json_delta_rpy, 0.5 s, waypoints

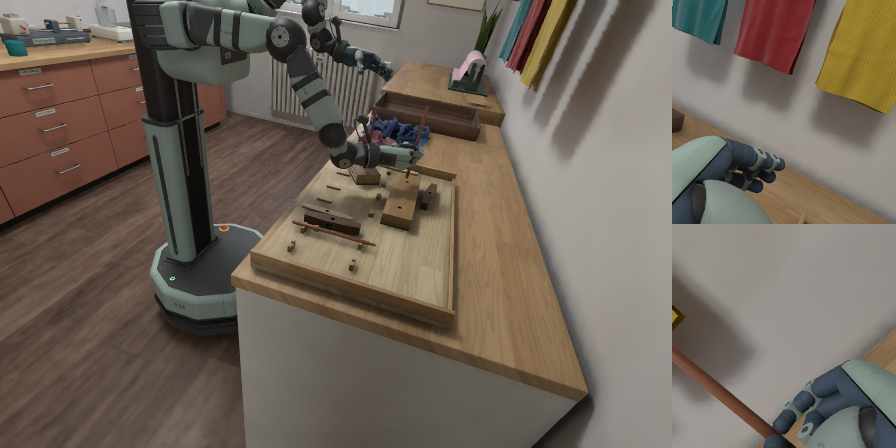R 708 -85 944, 51 86 7, 86 -51 -1, 0, tips 14 30 90, 16 46 92, 6 36 59, -8 35 52. L 537 79 1079, 66 -67 -35, -72 -70 -1, 81, tips 13 10 103, 18 -89 104, 3 -89 105, -11 -90 102. Base. Camera 699 -964 1255, -16 81 -57, 95 28 12

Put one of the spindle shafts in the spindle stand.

{"right": {"position": {"x": 3.4, "y": -3.3, "z": -8.2}, "rotation": {"roll": 7.8, "pitch": -1.9, "yaw": 0.4}, "thumb": {"thumb_x": 0.3, "thumb_y": 2.1, "thumb_z": -1.0}, "index": {"index_x": -0.1, "index_y": -2.4, "index_z": -1.3}, "middle": {"middle_x": -0.1, "middle_y": -0.1, "middle_z": 0.3}, "ring": {"ring_x": 0.0, "ring_y": 0.0, "ring_z": -0.1}}, "left": {"position": {"x": 0.6, "y": -0.6, "z": -0.2}}}
